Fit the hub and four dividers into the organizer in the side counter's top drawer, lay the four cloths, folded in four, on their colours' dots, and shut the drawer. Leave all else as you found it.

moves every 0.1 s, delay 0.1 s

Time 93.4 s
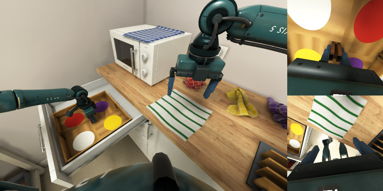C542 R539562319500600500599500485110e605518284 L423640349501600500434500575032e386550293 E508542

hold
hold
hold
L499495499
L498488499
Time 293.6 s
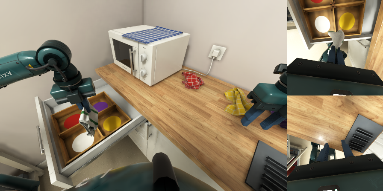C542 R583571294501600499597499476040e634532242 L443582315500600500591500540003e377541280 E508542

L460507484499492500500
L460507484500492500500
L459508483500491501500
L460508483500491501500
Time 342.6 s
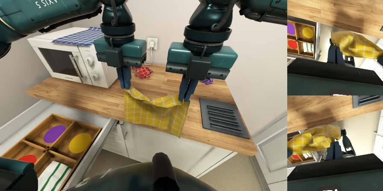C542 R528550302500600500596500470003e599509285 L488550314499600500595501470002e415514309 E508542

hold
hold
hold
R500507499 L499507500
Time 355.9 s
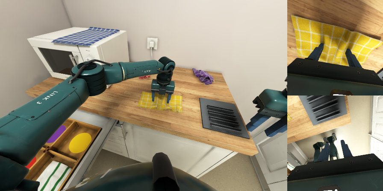C542 R587574291500600500593500463036e635534236 L526608357501600500598499482070e461546319 E508542

hold
L499504500500500501495
hold
hold
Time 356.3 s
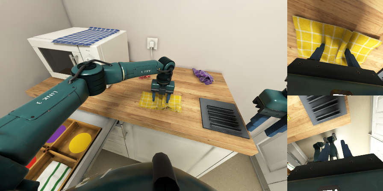C542 R587574291500600500593500463036e635534236 L526608357501600500598500482065e461545319 E508542

hold
L499504499500500500495
hold
hold
L499505500
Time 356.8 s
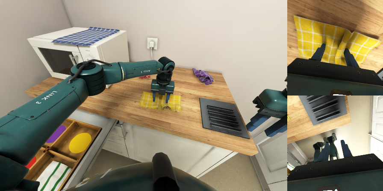C542 R587574291500600500593500463036e635534236 L526608357501600501598499482060e460545319 E508542

L499504500500500501494
hold
hold
hold
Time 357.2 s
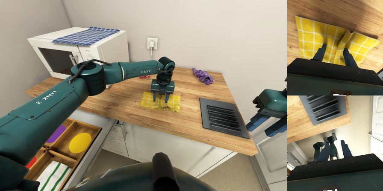C542 R587574291500600500593500463036e635534236 L526608357501600501598500482054e460545319 E508542

L499505500499500500495
hold
hold
L500504500
L500504500500500501495
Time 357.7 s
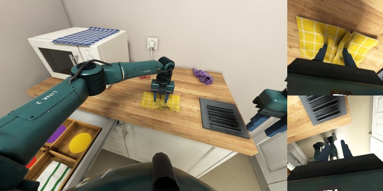C542 R587574291500600500593500463036e635534236 L526608357501600500598499482050e460546319 E508542

hold
L499504499
hold
L499504500500501500495
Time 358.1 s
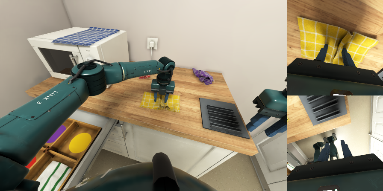C542 R587574291500600500593500463036e635534236 L526608357501600500598499482045e460545319 E508542

hold
hold
hold
L499505500500500501494
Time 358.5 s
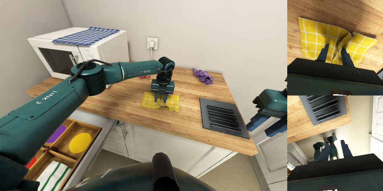C542 R587574291500600500593500463036e635534236 L526608357501600501598499481040e460545319 E508542

hold
hold
L499504499
L499504499499500500495
hold
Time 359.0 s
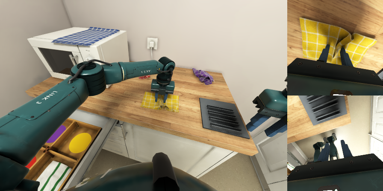C542 R587574291500600500593500463036e635534236 L526608357501600501598499481031e460545319 E508542

hold
L500504500500500501500
L500505500500500501494
hold
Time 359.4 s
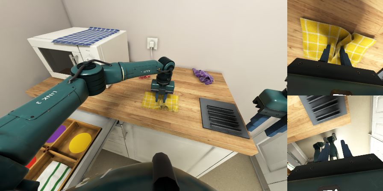C542 R587574291500600500593500463036e635534236 L526608357501600500598500481027e461545319 E508542

L498504500
hold
L499505500500500500494
L499504500
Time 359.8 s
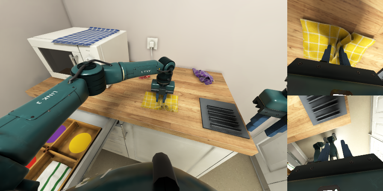C542 R587574291500600500593500463036e635534236 L526608357501600500598499481025e460545319 E508542

hold
hold
L499505500500499501494
hold
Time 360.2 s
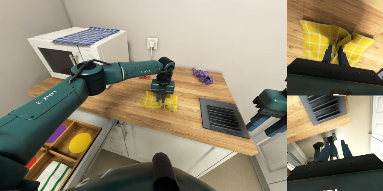C542 R587574291500600500593500463036e635534236 L526608357501600501598499481015e460545319 E508542

L499504500
hold
L499504500500500500495
hold
L499505500
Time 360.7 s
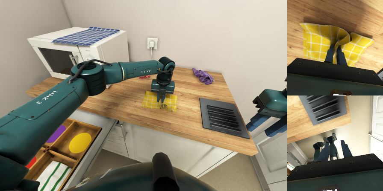C542 R587574291500600500593500463036e635534236 L526608357501600501598499482011e460545319 E508542

hold
L499504500499500501494
L499505500499500501494
hold
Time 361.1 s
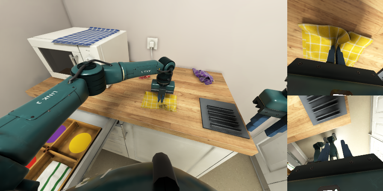C542 R587574291500600500593500463036e635534236 L526608357500600500598500482005e461545319 E508542

hold
L499504500
L499504500500500500490
hold
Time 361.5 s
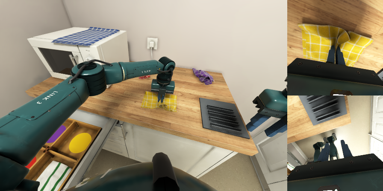C542 R587574291500600500593500463036e635534236 L526608357500600500598500482004e461545319 E508542

L499505500
hold
L499504500
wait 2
L499498500
L499490500
L500480500
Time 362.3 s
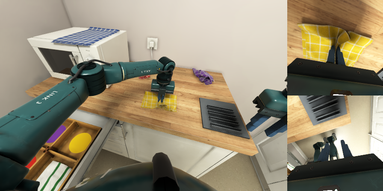C542 R587574291500600500593500463036e635534236 L526608357500600500598500482004e460545319 E508542

L500472500
L500470500
L500471500
R500500500 L500471500
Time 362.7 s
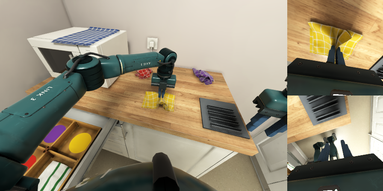C542 R587574291500600500593500463036e635534236 L525596357500600500598500482004e460538319 E508542

L499471499
L495474494500499500500
L490478488500498500500
L487480484500497500500
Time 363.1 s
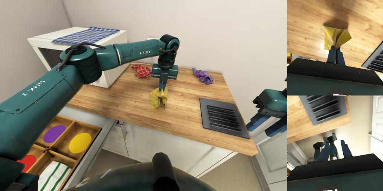C542 R587574291500600500593500463036e635534236 L525586355500600500598500482004e458534319 E508542

L487481483499497500500
L490485487499498501500
L493489491
L497495495
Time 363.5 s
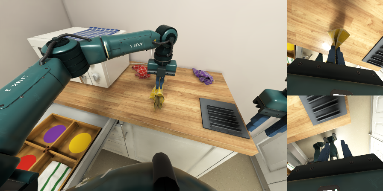C542 R587574291500600500593500463036e635534236 L519578349500600500599500486004e450530319 E508542

hold
L500500500
hold
hold
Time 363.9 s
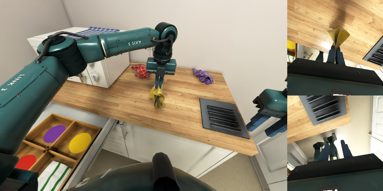C542 R587574291500600500593500463036e635534236 L519576348499600500599501486004e449529319 E508542

hold
hold
hold
hold
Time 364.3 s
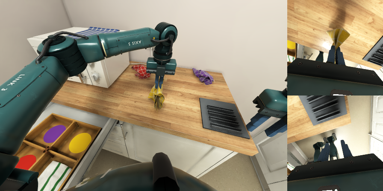C542 R587574291500600500593500463036e635534236 L519576348499600500599501486004e449529319 E508542

hold
hold
hold
hold
